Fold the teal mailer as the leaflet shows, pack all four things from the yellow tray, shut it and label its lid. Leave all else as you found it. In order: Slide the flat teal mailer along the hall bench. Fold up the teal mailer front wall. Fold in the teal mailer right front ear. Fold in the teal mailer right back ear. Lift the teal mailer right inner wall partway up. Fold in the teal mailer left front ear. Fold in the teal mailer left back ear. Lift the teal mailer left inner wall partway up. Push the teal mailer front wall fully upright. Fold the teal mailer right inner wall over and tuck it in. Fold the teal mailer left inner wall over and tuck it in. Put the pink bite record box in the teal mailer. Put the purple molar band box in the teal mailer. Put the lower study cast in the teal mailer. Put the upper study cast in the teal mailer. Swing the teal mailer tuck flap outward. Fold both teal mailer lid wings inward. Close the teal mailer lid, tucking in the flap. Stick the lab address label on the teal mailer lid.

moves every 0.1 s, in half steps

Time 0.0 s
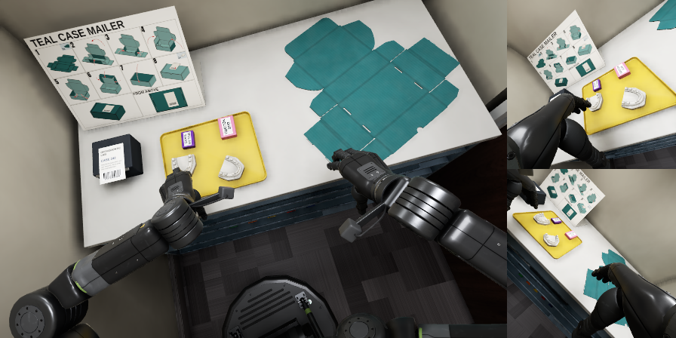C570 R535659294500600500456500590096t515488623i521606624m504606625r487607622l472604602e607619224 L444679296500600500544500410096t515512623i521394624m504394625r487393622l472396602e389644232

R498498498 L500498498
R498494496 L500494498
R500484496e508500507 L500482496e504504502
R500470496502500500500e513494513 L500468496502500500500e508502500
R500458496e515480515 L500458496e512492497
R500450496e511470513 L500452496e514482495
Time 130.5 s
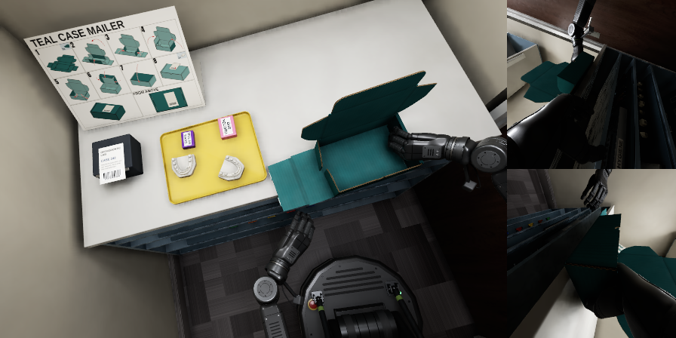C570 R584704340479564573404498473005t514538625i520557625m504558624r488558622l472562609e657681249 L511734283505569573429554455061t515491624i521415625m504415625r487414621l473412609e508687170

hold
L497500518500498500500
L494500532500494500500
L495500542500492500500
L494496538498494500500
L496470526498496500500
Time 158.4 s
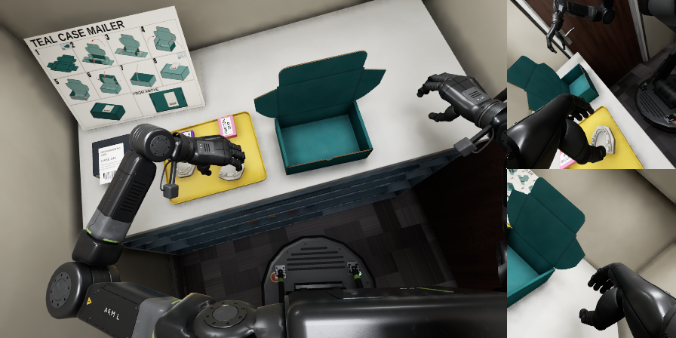C570 R589668347484593534462463585044t515517624i521576625m504577626r487577622l472579610e629681255 L462680313500600500402500481064t514492624i521414626m504414625r488413622l472411609e406641243

hold
hold
hold
hold
hold
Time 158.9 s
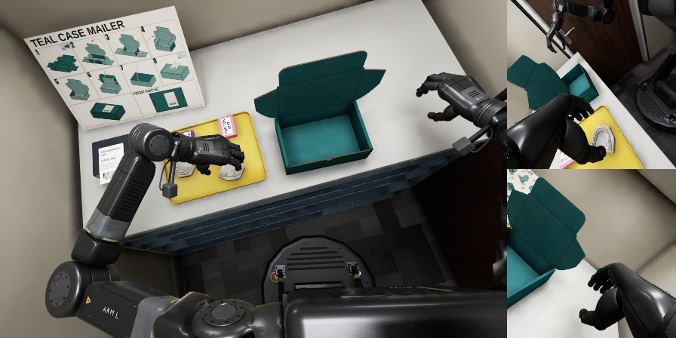C570 R589668347484593534462463585044t515517624i521576625m504577626r487577622l472579610e628681255 L461680313500600500402500481064t514492624i521414626m504414625r488413622l472411609e406641243

L497512542
L495526584
L495534611
L495532613500502500500
L495532609
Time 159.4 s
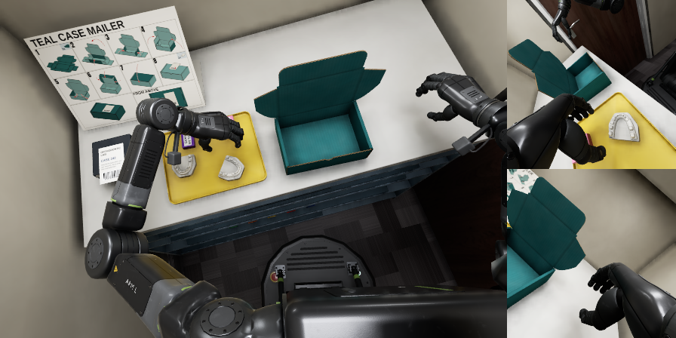C570 R589668347485593534462463585044t515517624i521576625m504577626r487577622l472579610e628681255 L460686335501600500402501482064t515492624i521414626m504414625r488413622l472411609e415649259

L494532607
L492532605
L494530601
L496518564
L500506526
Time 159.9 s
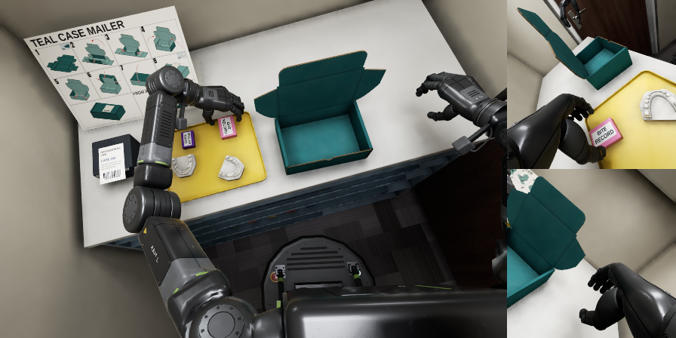C570 R589668347485593534462463585044t515517624i521576625m504577626r487577622l472579610e628681255 L459693357501600499402500482064t515492624i521414626m504414625r488413622l472411609e431649280

L498498502502500502500
hold
hold
L500498498
L500504498
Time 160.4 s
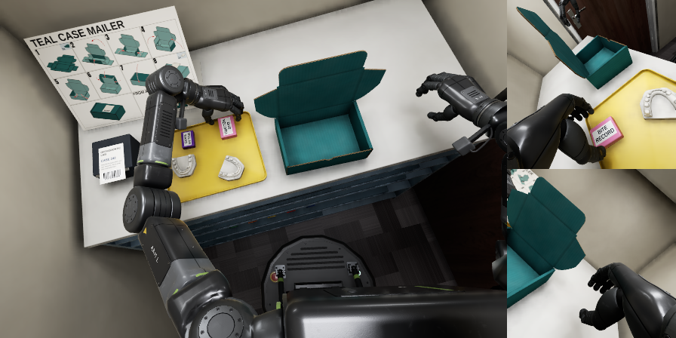C570 R589668347484593534462463585044t515517624i521576625m504577626r487577622l472579610e628681255 L459693357500600500402500482064t515492624i521414626m504414625r488413622l472411609e431649280

L502528498
L502554496
L502564496
L500552498
L500530498
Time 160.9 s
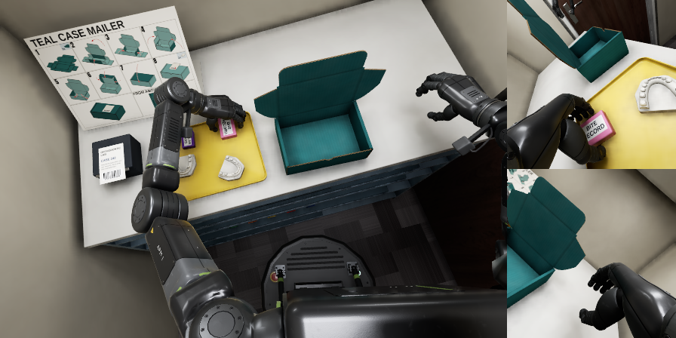C570 R589668347484593534462463585044t515517624i521576625m504577626r487577622l472579610e628681255 L459706357500600500402500482064t515492624i521414626m504414625r488413622l472411609e434652280

hold
hold
Lt500496500i500501499m500503500r500503500l500501500
Lt500491500i500507500m500508500r500508500l500507500
Lt500487500i500511500m500512500r500512500l500510500
Lt500498500i500504500m500504500r500505500l500506500
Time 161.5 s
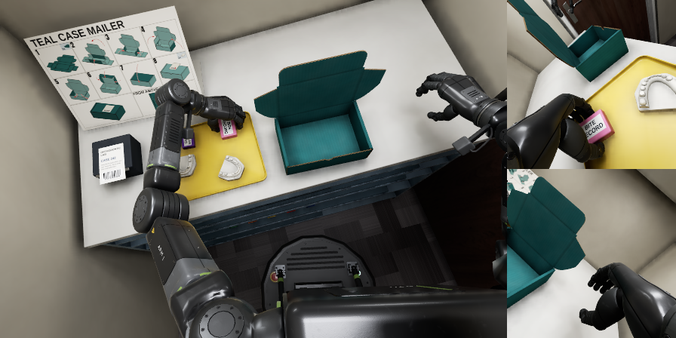C570 R589668347484593534462463585044t515517624i521576625m504577626r487577622l472579610e628681255 L459706357500600500402500482050t515485624i521420626m504421625r488421622l473418610e434653280

Lt501495500i500502500r500504500l500505500
Lt501490498i500503499m500500499r500501500
Lt501487498i500505499m500502499r500502500
Li500506499r500503499
Lt500489498i500509499m500505499l500502500
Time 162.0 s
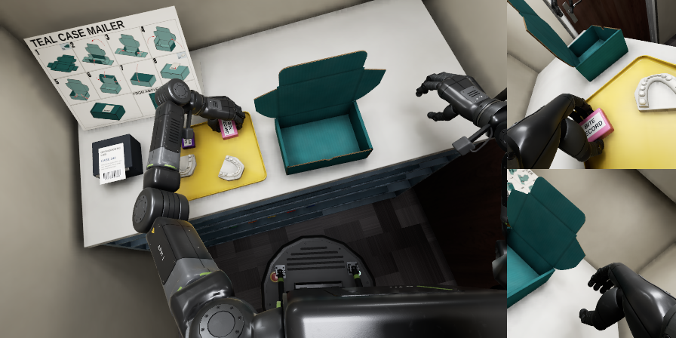C570 R589668347484593534462463585044t515517624i521576625m504577626r487577622l472579610e628681255 L459706357500600500402500482046t516482624i521421625m504421625r488423622l473423610e434653280

Lm500504500
Lr500502500
Lt500488499i500507500
hold
hold
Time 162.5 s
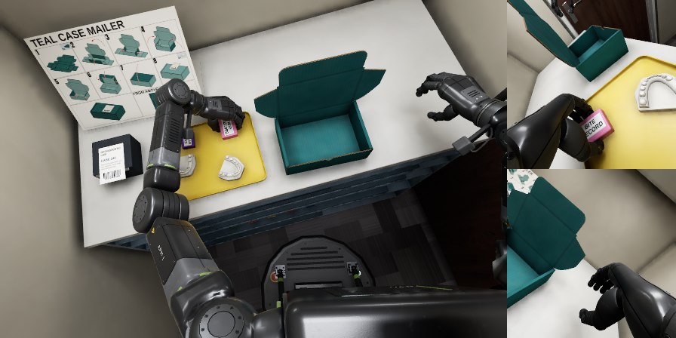C570 R589668347484593534462463585044t515517624i521576625m504577626r487577622l472579610e628681255 L459706357500600500402500482046t515483624i521422626m504422625r488423622l473425610e434653280

L500498498
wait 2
L500466498
L502432494t499487498
L507406484e465476484
L516408463
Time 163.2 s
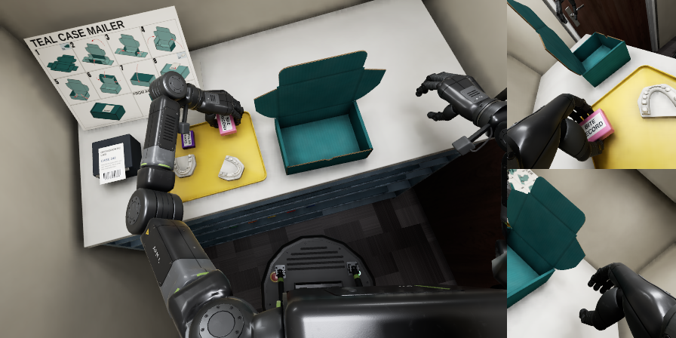C570 R589668347484593534462463585044t515517624i521576625m504577626r487577622l472579610e628681255 L459696356500600500402500482046t515483624i521422626m504422625r488423622l473425610e431650279

L532422438
L547444419500498500500
L567462418
L582474425498498498500
L597484442498498498500
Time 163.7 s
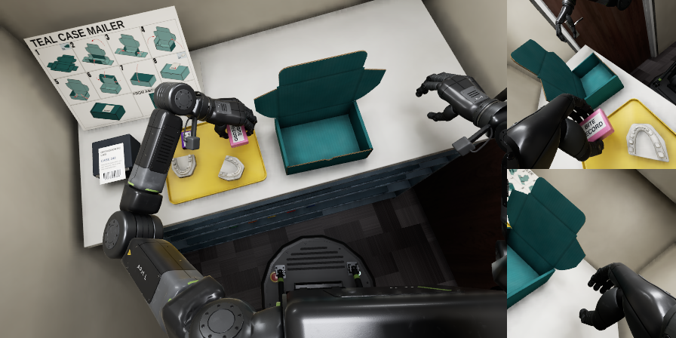C570 R589668347484593534462463585044t515517624i521576625m504577626r487577622l472579610e628681255 L472682339500600501402500481046t515483624i521422626m504422625r488423622l473425610e422651267

L606490457
L611494483
L612498503500498500500
L613500519
L612504523
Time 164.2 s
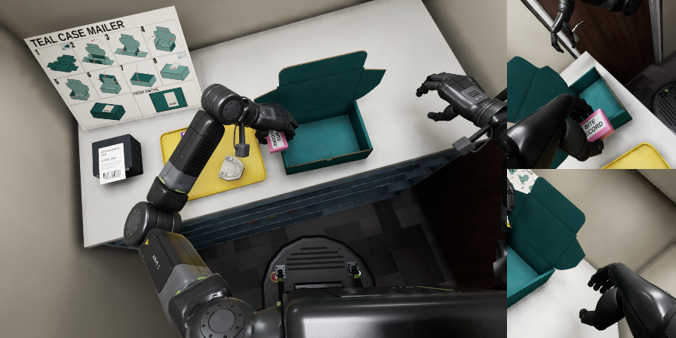C570 R589668347484593534462463585044t515517624i521576625m504577626r487577622l472579610e628681255 L499682335499600500402499479046t515483624i521422626m504422625r488423622l473425610e431656274

L612506523500498498500
L610508523
L610510523
L602510522502498500500
L567506514
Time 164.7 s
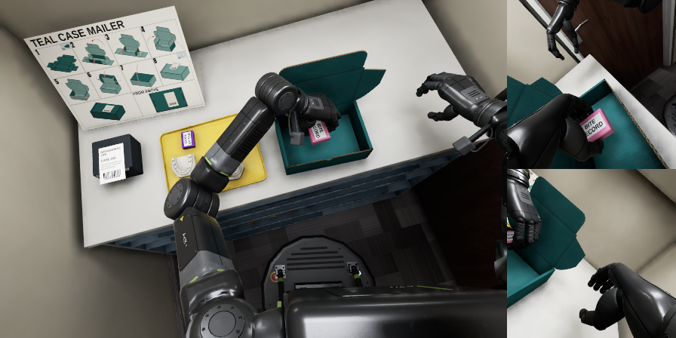C570 R589668347484593534462463585044t515517624i521576625m504577626r487577622l472579610e628681255 L527684341500600499402500478046t515483624i521422626m504422625r488423622l473425610e451659286

hold
hold
hold
L498498498
L500516500
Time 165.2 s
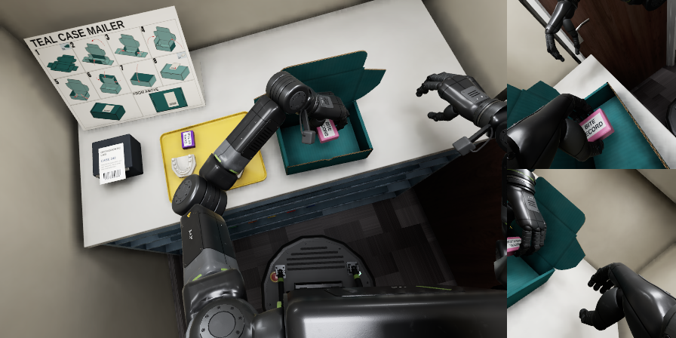C570 R589668347484593534462463585044t515517624i521576625m504577626r487577622l472579610e628681255 L530685342500600500403500477046t515483624i521422626m504422625r488423622l473425610e454659288

L498548498
L496576498500502500500
L496584498
L498574498
L498556496
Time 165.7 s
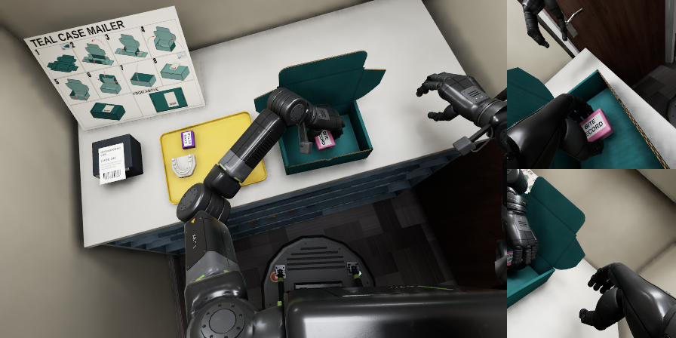C570 R589668347484593534462463585044t515517624i521576625m504577626r487577622l472579610e628681255 L530701342500600500402500478046t515483624i521422626m504422625r488423622l473425610e455664283

L498534498t500494499i500504499m500502499r500501500
L498514498t499500500i500501500m500501500r500501500
Lt500501500i500499500m500499500r500499500l500499500
Lt500501500i500498500m500498500r500498500l500498500
Lt500501500i500497500m500497500r500497500l500497500
